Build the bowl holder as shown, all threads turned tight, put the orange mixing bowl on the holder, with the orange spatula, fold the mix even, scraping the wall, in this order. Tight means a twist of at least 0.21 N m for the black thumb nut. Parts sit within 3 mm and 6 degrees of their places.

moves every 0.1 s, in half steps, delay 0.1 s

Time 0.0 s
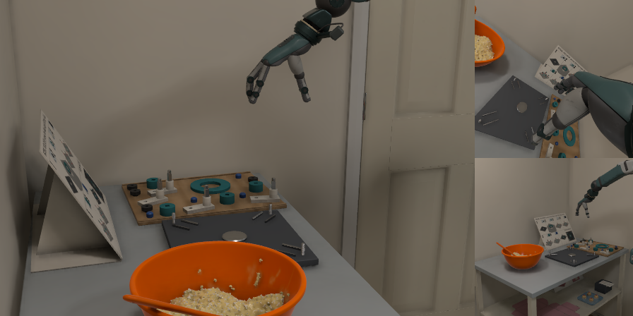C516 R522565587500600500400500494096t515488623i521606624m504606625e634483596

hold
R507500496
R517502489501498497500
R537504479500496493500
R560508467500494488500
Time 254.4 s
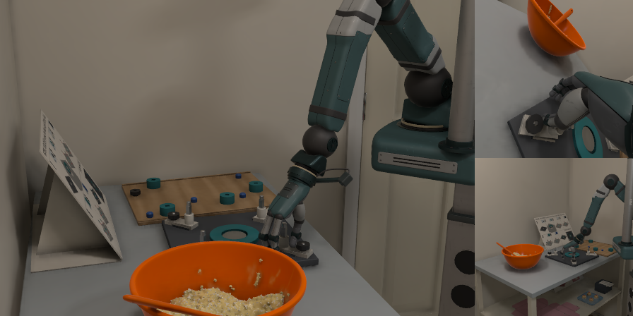C516 R524639557500600500422500437042t511522623i524579625m506579625e573507602

R520500513t499491501
R513500506t502492501
Rt505493501
R501500502t506496501
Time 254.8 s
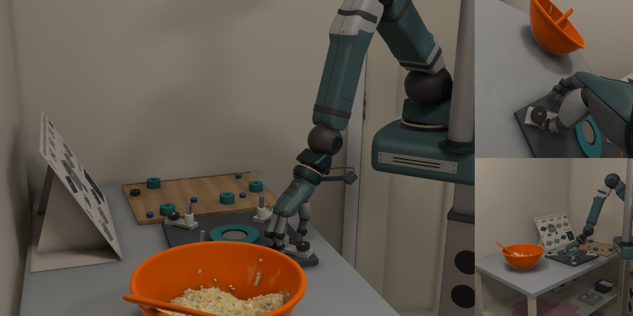C516 R527639560500600500422500437051t508513624i524579625m506579625e574505603

Rt506498500
Rt507500500
hold
Rt507502500
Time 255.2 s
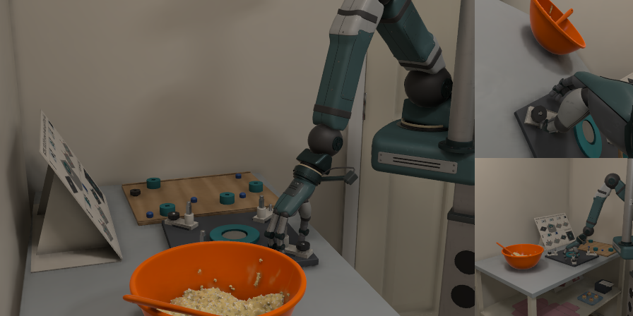C516 R527639560500600500422500437054t511511624i524579625m506579625e574505603

R500500500500500500500t508503501
Rt508504501
Rt508504501
Rt508505500
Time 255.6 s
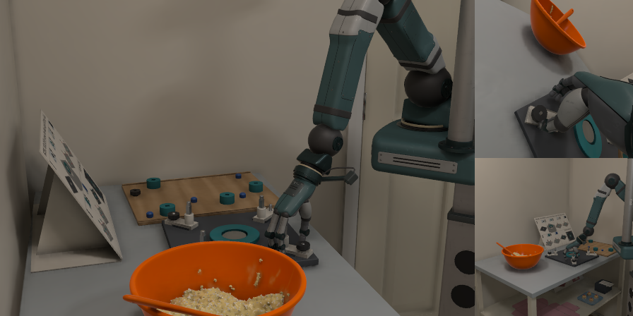C516 R528639560500600500422500437054t512510624i524579625m506579625e574505603

R500500500500500500500t509506500
R506500501t509507500
R510498501t509507500
R513498499500498500500t509507500
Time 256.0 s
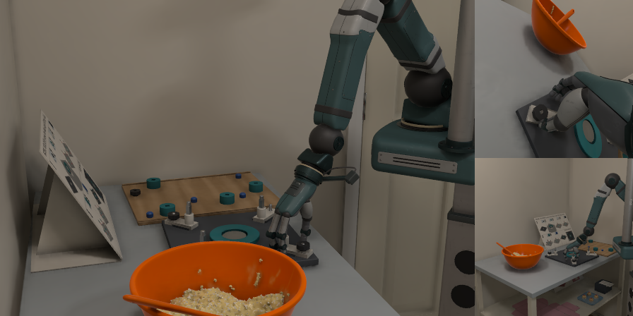C516 R529639560500600500423500436053t514511625i524579625m506579625e574505603

R511500495t508508500
R510500489498498501500
R509500487498498501500t504508499
R508498486500496500500
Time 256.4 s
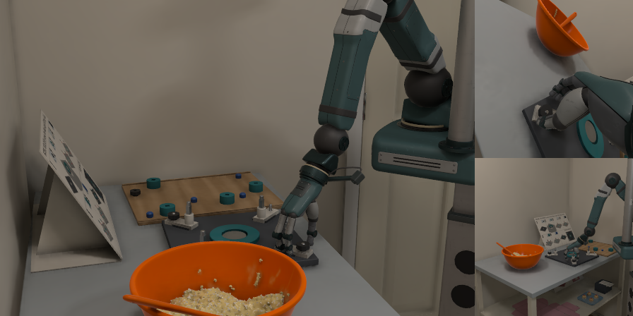C516 R532639559500600500424500435051t520513625i524579625m506579625e576505602

R505498485t501507499
R501498483500498500500t499506499
R498500482498498501500t497505499
R497500483
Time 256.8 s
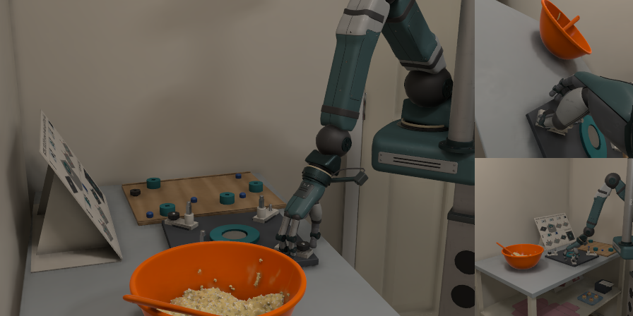C516 R533639556500600500426500433047t521517624i524579625m506579625e576505600

R495500484500498500500t495503500
R493498485t495502500
R490498487t494502500
R486500490t494502500
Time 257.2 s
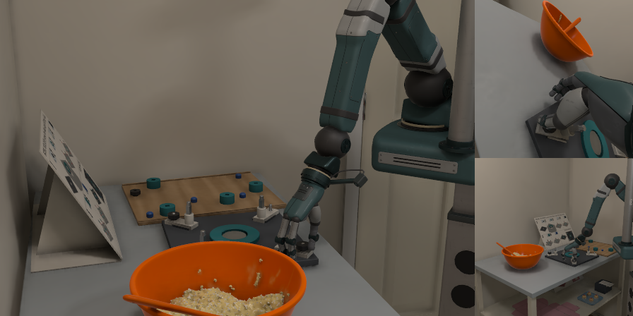C516 R532639553500600500426500432048t519516624i524579625m506579625e576506600

R485500491t494502500
R484498493t493502500
R483498496500502500500t492503499
R484500501t490502499
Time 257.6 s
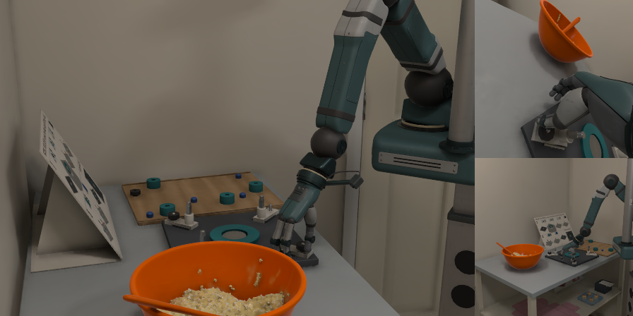C516 R529639551500600500426500433049t520516625i524579625m506579625e575507599

R484500505500502500500t488501499
R486498508500502500500t488498499
R487498510500502500500t491495500
R491500513500502500500t494493500
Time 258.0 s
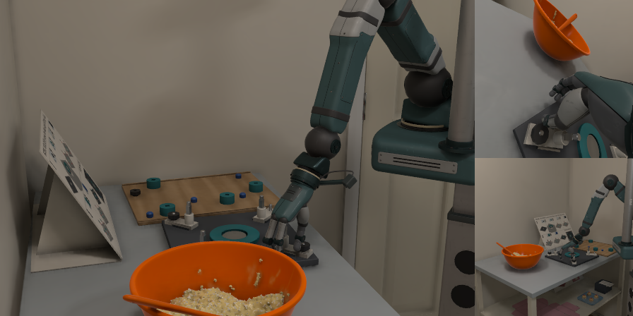C516 R525639552500600500424500435044t511521623i524579625m506579625e574507600

R492502514500502500500t498493500
R493500516500502500500t501493500
R496500517500504500500t503493501
R499500517t504493501
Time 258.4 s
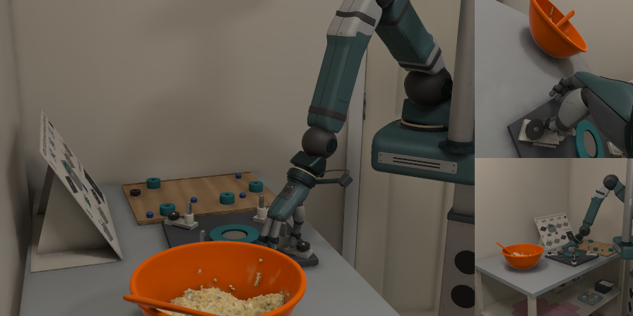C516 R524639555500600500423500436048t508516623i524579625m506579625e573507601

R502500518500502500500t505495501
R505500516500502500500t506495501
R508500516t506495501
R511500514t506495501
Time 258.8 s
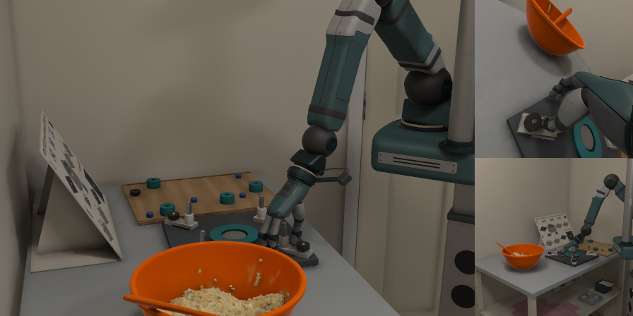C516 R524639558500600500422500437049t511515624i524579625m506579625e573506602

R512500511t506495500
R513500509t506496500
R514500508
R515500502500498500500t507498500
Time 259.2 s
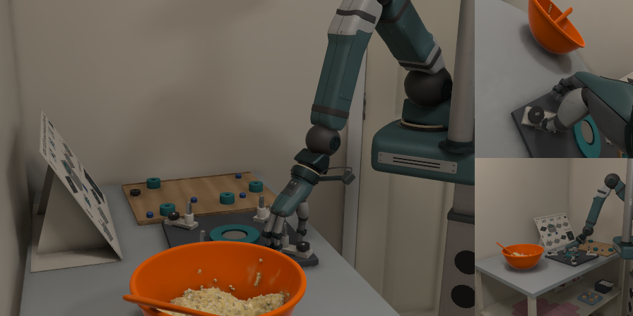C516 R526639560500600500422500437053t513511624i524579625m506579625e574506603

R516500499t506500500
R517500497500498500500t505501500
R515500493500498500500t504503500
R513498490500496500500t501504500
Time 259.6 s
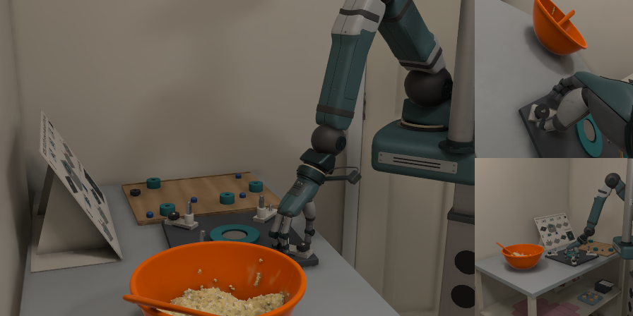C516 R530639560500600500423500436055t519510624i524579625m506579625e575505603

R510498489t500504500
R509500487500496500500t499505500
R508500486t499505500
R504500483500496500500t498505500
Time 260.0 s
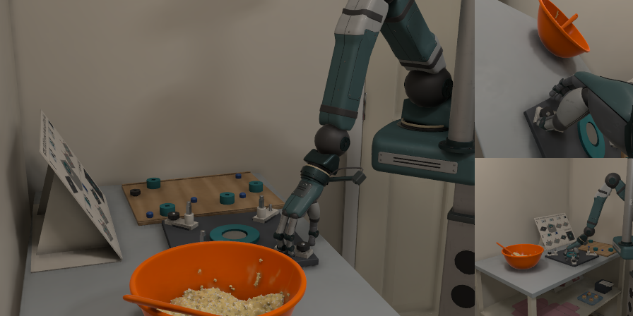C516 R532639558500600500425500434053t518512625i524579625m506579625e576505602

R501500483t498505500
R499500484t498506500
R497500483500498500500
R493500485t498507499
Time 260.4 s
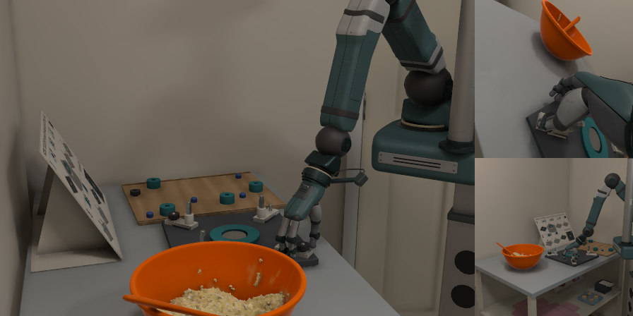C516 R532639555500600500426500433053t517512625i524579625m506579625e576505600

R492498486t498508499
R498498485498498501500t497508499
R506500487499494503500t497504499
R511500498504488507500t498505500i500497500m500497500
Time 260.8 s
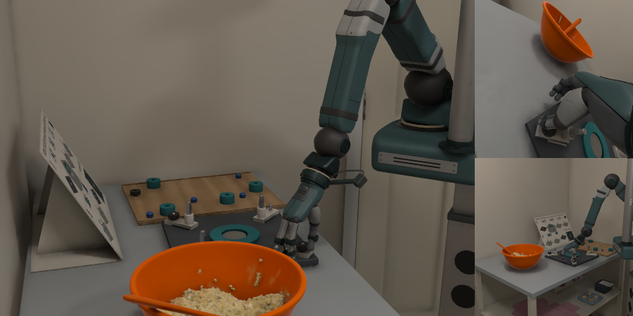C516 R532639552500600500427500432048t517517624i524579625m506579625e576506599

R509502511508482509500t500508499i500494499m500494499
R511502521511478514500t501517497i499489499m500490498
R510502527513474518500t500518496i499488499m500489498
R509502530514472519500t497514497i499490499m500491499
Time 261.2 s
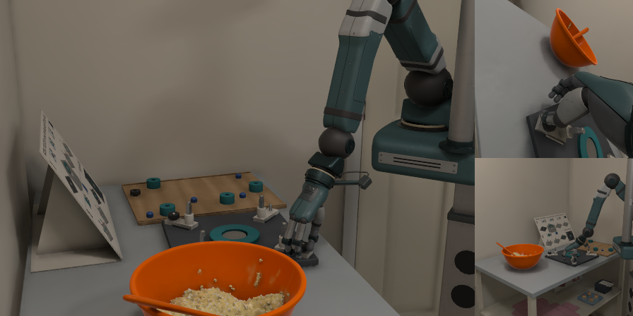C516 R534639554491599505437499422028t521529622i523571624m506572624e577505599

R508504528514472519500t493490503i501503501m500503502
R507504526513474518500t489481504m500505502
R504504526511478514500t487487506i501500502m500498502
R500504519506488510500t488494503i500497500m500496500
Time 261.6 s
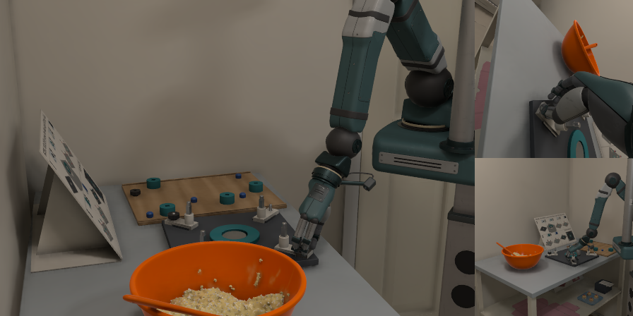C516 R535640561476596512454500411031t519525624i524571625m506571625e578504600

Rt496500500i500495500m500495500
Rt500502500i500498500m500499500
Rt501515496i499493498m500494498
Rt503527491i498487496m499489495
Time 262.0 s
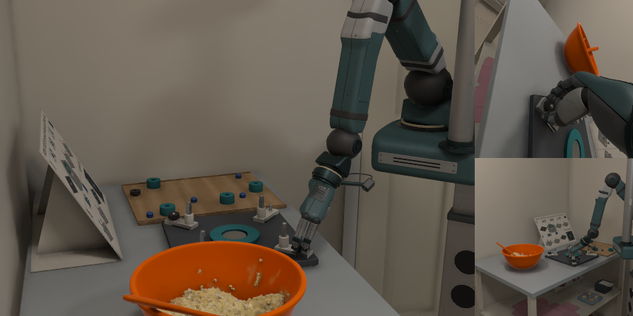C516 R535640561474596512456500410026t515526625i524567626m506567625e577505600

Rt504535486i498483494m499484493
Rt503533486
R500498500t502526491i498487496m500487495
Rt502522492i498488497m500489496
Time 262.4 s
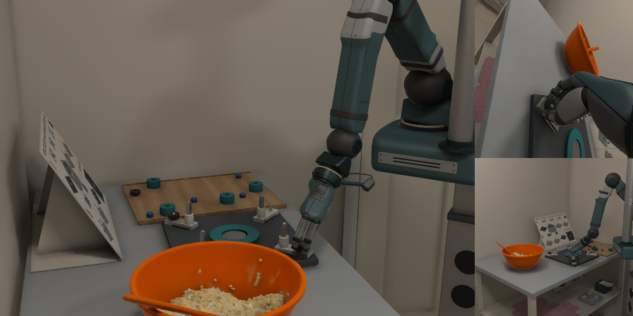C516 R535640561474596513456500410021t515530624i525566625m506566625e577505600

hold
R500498500499502498500
R500498500495512492500
R498498501490522485500
R498498501488528481500
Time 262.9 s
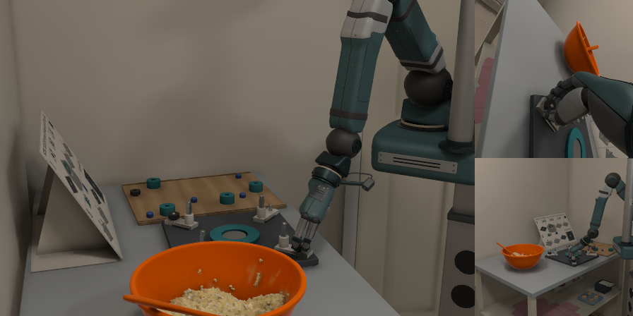C516 R535640561477596512453500412022t515530624i524566625m506567625e577504601

R497498502487530482500t503523492
R497498502487532482500t504525491m499488495
R497498502485532483500t505528489i497487495m499486494
R497498502485532483500t505529488i497486495
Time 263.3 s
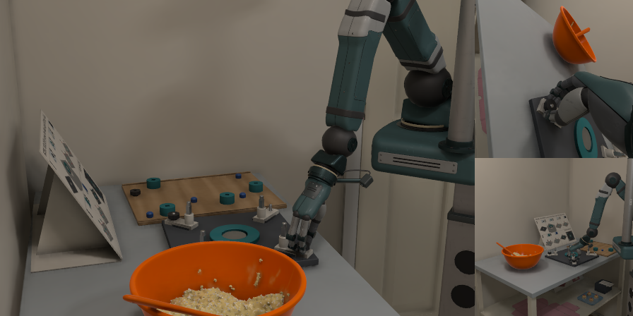C516 R535640561493600505433500426021t513530624i524565625m506567625e577504602

R497498502484530486500t505531487i497485494m500485494
R499498503483530487500
R499498503483532487500t506532487i498484495
R498498504481532488500
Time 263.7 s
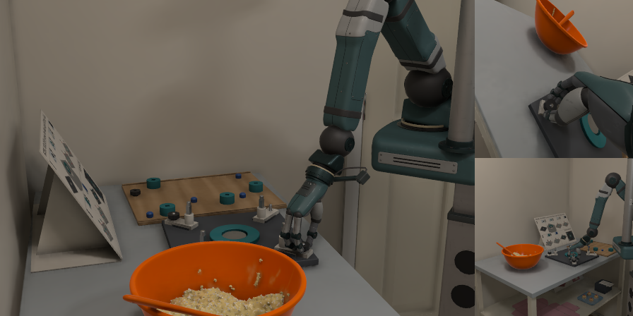C516 R535640561502600496420499440020t513530624i524565625m506566624e576504602

R499498503482530490500
R498500501489518493500
R500500500
hold
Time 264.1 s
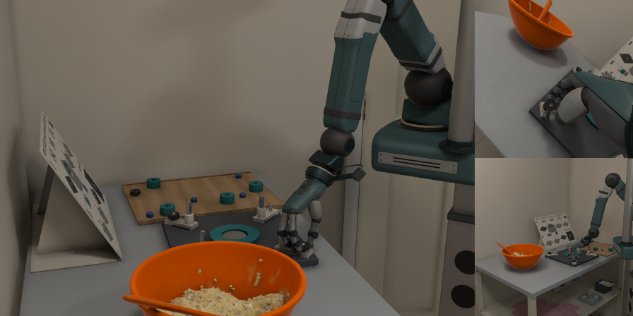C516 R535640562508598483410500457020t513530624i525565625m506566624e575505603

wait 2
Rt503517495i498492498m500493498
Rt499500500i500499500m500499500
Rt500498500i500502500m500502500
Rt500496500i500504500m500504500
Ri500504500m500504500
hold
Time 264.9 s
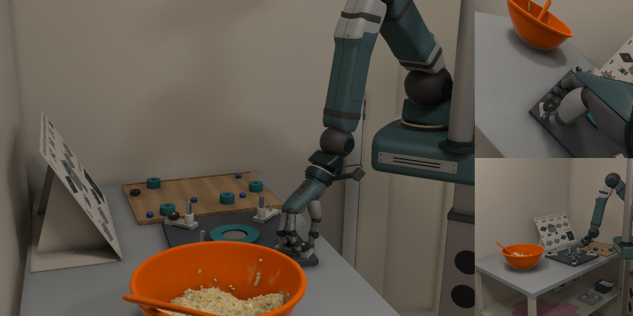C516 R535640561508598483410500457026t513527624i525567626m506568624e575505603

Rt501497500
Rt502498500i499500500m500498501
R500498500504494502500m500498501
R502498499511482507500m500499501
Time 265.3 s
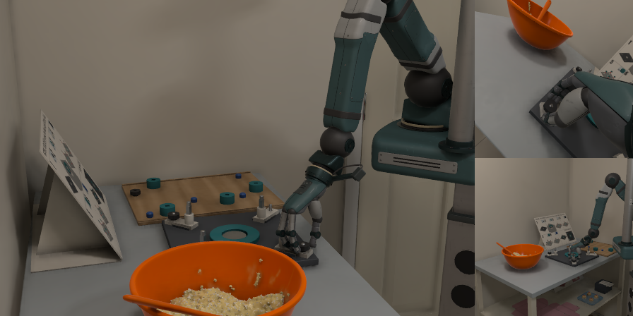C516 R535640561508598484410500456031t514524624i525570626m506569625e575505603

R501500497516474511500
R501500497517470513500
R502500499518468514500
R503498498517468515500
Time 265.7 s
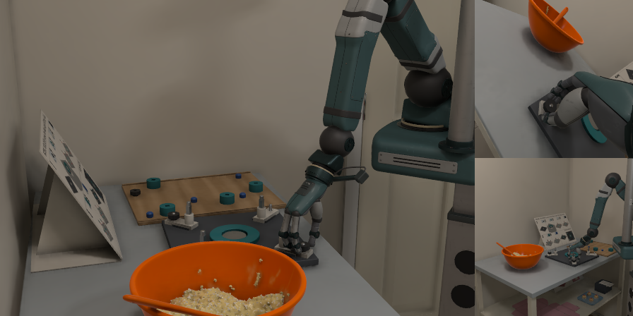C516 R535640562502600495420499440031t515524624i524569626m506569625e576504602

R503498498516470514500
R503500498516470514500
R503500498515468517500
R505500497513468518500
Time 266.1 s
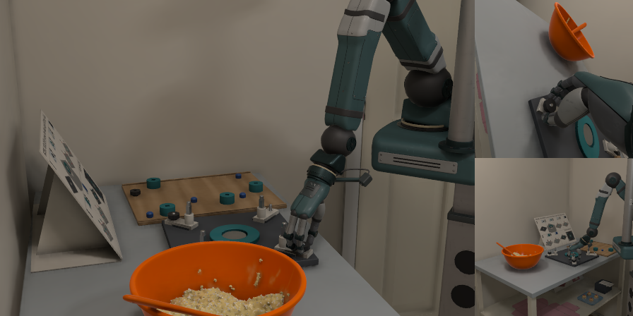C516 R535640562491599507435499424031t515524624i524569626m506569625e577504602

R505500497513470518500
R504500500512470519500
R504500500510476515500
hold
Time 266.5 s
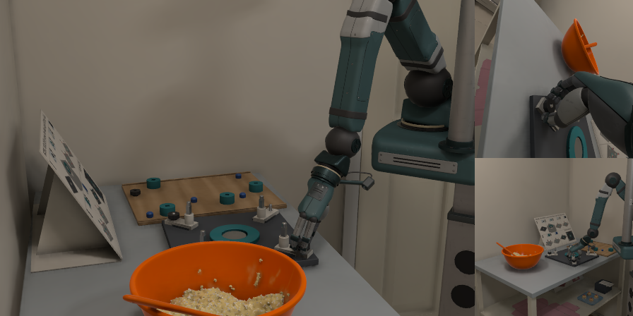C516 R535640562476596512454499411031t515524624i524569626m506569625e577504601

hold
R500500500500500500500
Rt500505500i499493500m500495500
hold
Ri500493500m500499500
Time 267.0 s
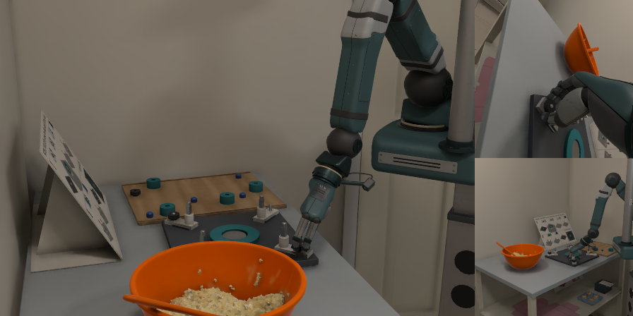C516 R535640561473596513456500410027t515526624i524567626m506568626e578504600

Ri500499499
Rt501512497i499491497m500493497
Rt503524492i498485495m500486495
Rt503527490i497482494m500484494
Rt503529488i497481493m500484493
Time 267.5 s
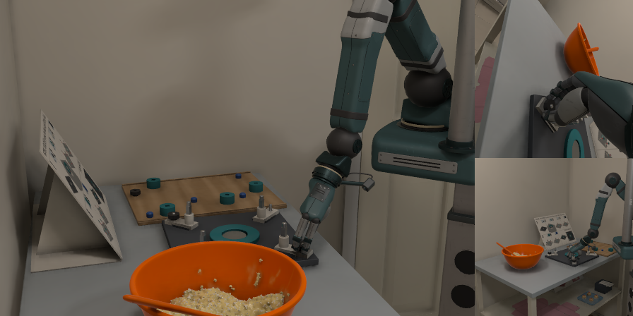C516 R535640561474596513456500410021t515529624i525565626m506566625e578504600

R501500502497506495500t504531487i496481493m499484493
R498500501493518488500
R497498502489526483500
R497498502488530481500
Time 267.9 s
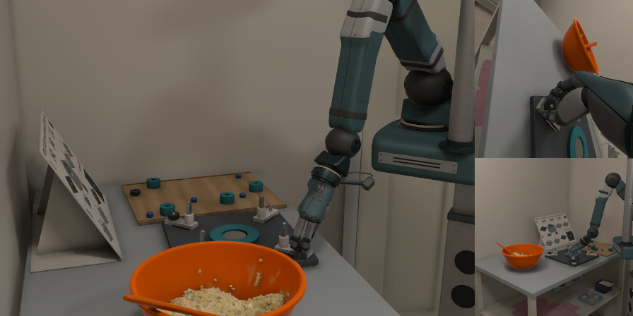C516 R535640561482598511447499415020t514530624i524565626m505566625e577504601

R497498502486532481500
R498498504485532483500
R498498504485532483500
R498500504485530483500
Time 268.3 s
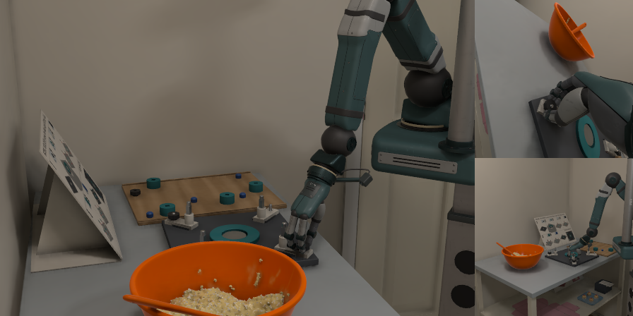C516 R535640561494600504431499428020t514530624i524565626m505565625e577504602

R498500504484532486500
R498500504483532487500
R498500504481532488500
R499500503481530488500
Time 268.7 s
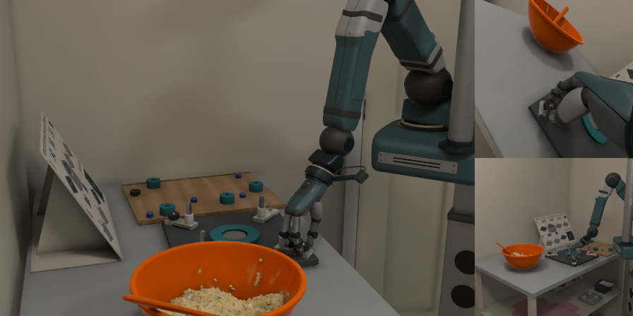C516 R535640561505600492416500445020t515530624i524565626m505565624e576504603

R499500503485524491500t503524491i498484494m501489496
Rt503521492i498485495m501490497
Rm501491497
hold
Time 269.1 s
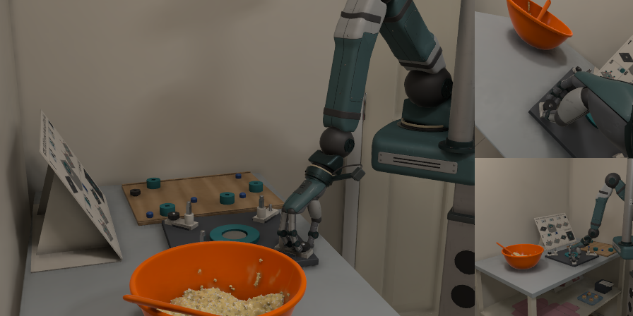C516 R534640562508598483410500457020t515529624i525564626m506565624e575505603

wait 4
R504498500
hold
Rt503523492m500490497
Rt503526490i496483494m500488496
Rt504529488i496481493m500487496
Rt503524491i497485495m500489496
Rt501508498i499495499m500496499
Rt500499500i500501500m500501500
Rt500496500i500503500m500503500
Rt500496500i500504500m500504500
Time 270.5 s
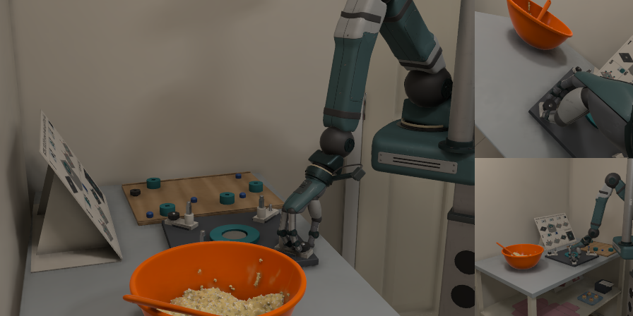C516 R535640562508598483410500457023t515528624i525566626m506567624e575505603

hold
hold
hold
hold
R501500497508488505500
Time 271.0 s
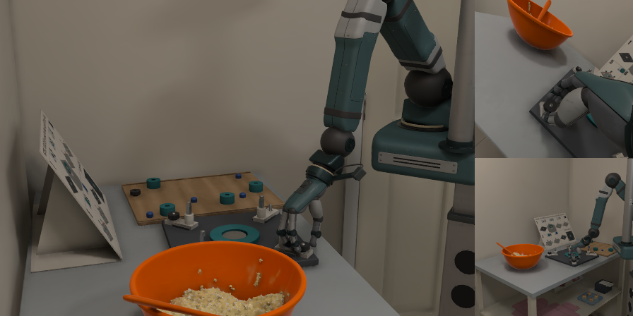C516 R535640562508598483410500457030t515525624i525570626m506570624e575505603

R501500497514476510500
R501498497517470513500
R502498499517470513500t500499500i500501499
R502500499517468513500i499501499m500498500
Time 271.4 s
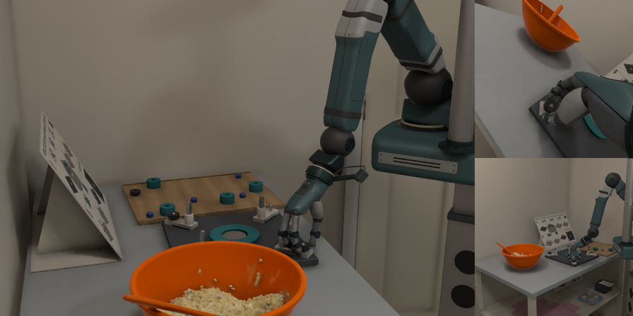C516 R535640561504600492417499445030t515525624i525570626m506570624e576504603

R503500498517468515500i499500499m500499500
R503500498517468515500m500499501
R503500498515470517500
R505500497513470518500
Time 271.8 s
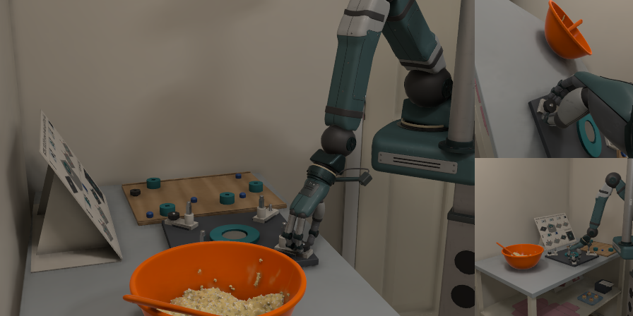C516 R535640562494600504432499427030t515524624i524570625m506569625e577504602

R505500497513470518500
R504500500513470518500
R504500500513472518500
R504500500509482511500
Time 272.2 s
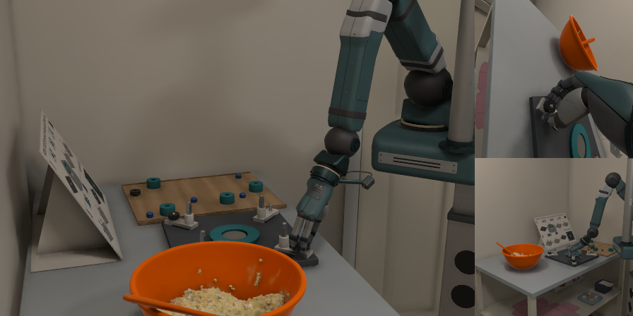C516 R535640562479597511449499414030t515524624i524570625m506569625e577504601

hold
hold
Rt500503501i499496501
hold
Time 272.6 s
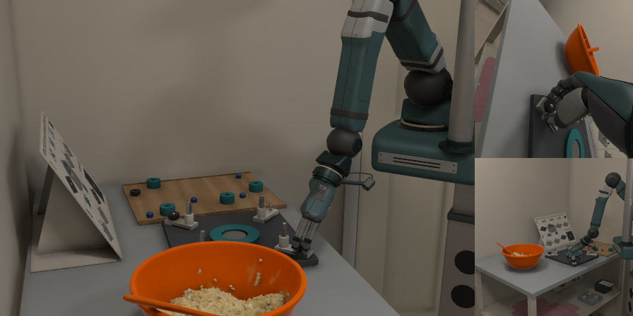C516 R535640562474596513456500410030t515524624i524570625m506570626e578504601

Rt500504500i500495500
Rt500505500i500500499
Rt500505500
Rt500499500i500498500
R500500500t501510497i499491499m500493498
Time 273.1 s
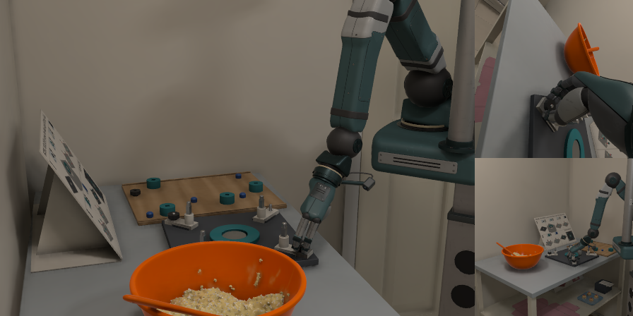C516 R535640561474596513456500410025t515529625i524568626m506570626e578504601

Rt502520493i498485497m500488496
R500500500499502498500t502522492i498486496
R498500501495512492500t502523492i498486496m500488496
R498498501490522485500
R497498502487528482500t503523492
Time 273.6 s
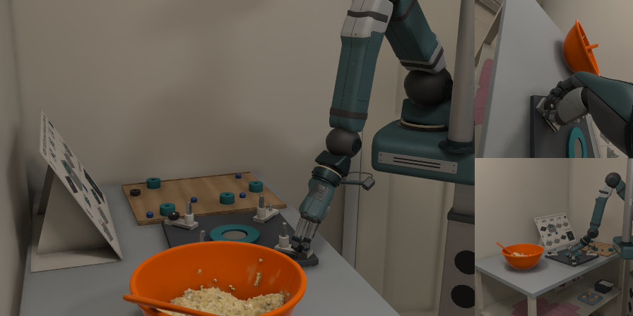C516 R535640561478597512451500413021t514530624i524565626m506567625e578504601

R497498502487530482500
R498498504487532482500
R498500504487532482500t505523492
R498500504485532483500t506526490i497486495m499487495
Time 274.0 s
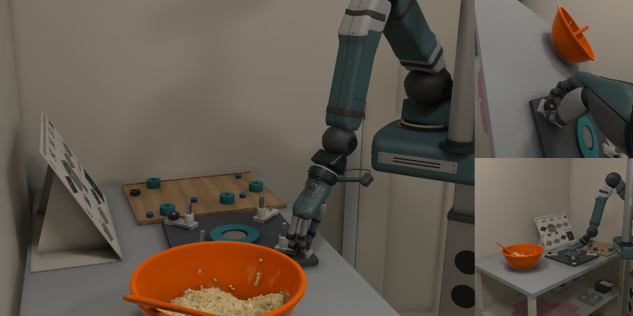C516 R535640561493600505433499425021t513530624i525565626m506567625e577504602

R498500504483532485500t506529488i497484494m499485494
R498500504483532487500t507532487i497483494m499484494
R498500504483530487500
R499500506481530488500m500485494
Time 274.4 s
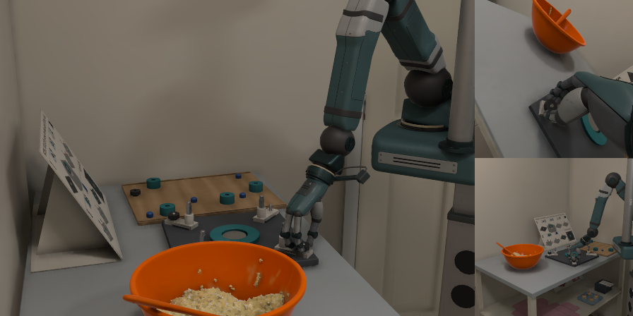C516 R535640561504600494418499443020t513531624i525565626m505567625e576504602

R499500506481530488500t507531486
R499500503489520493500
hold
Ri496482493
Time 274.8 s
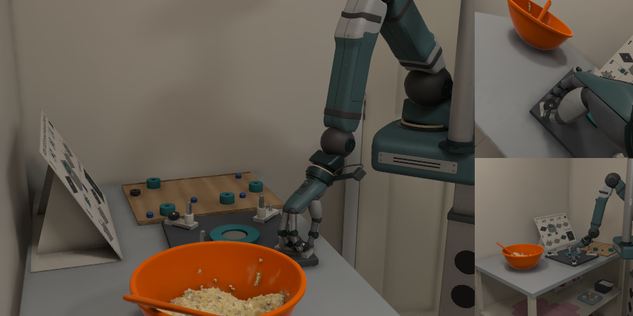C516 R535640561508598483410500457019t514531624i525565626m506567624e575505603

R500498500500500500500
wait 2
Rt503516495i498491497m500492498
Rt500501500i501500500m500499500
Rt500498500i500502500m500502500
Rt500496500i500504500m500504500
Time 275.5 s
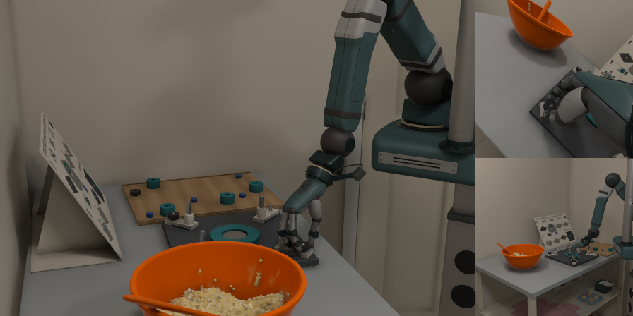C516 R535640561508598483410500457022t514529624i525566626m506567625e575505603

Ri499504500m500504500
hold
Rt501497500i500502500m500501500
Ri500500499m500498500
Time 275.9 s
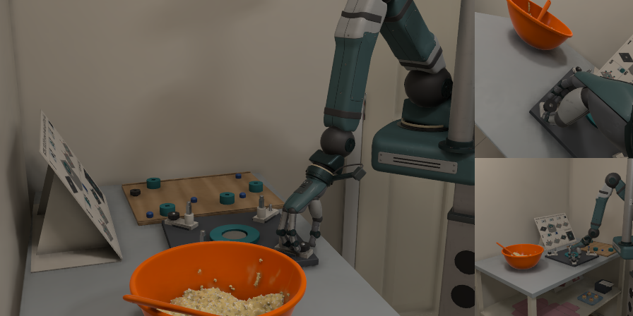C516 R535640562508598483410500457029t514526624i525570626m506571625e575505603

R500500500504494502500i499500499
R502500499511482507500m501498500
R501500497516472511500
R501500497517470513500
